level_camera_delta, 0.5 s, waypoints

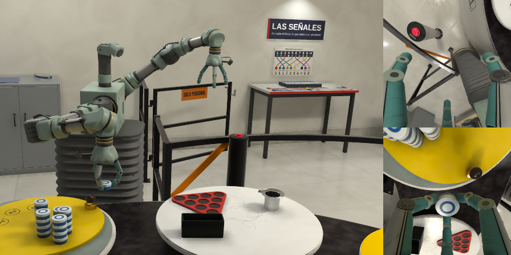R -288 605 1428, 0 100 0, 24 0 97, 40, tips 0 -28 146, 25 14 146, -24 14 146. L 125 337 2171, 0 100 0, 2 0 -100, 142, tips 0 82 147, 71 -41 147, -71 -41 147. Base. Camera 837, 1 26 97, 100 -4 0

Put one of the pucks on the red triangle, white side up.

R682500604500500500485t500510497i487493495m513493494 L500500500500500500500 B500500500
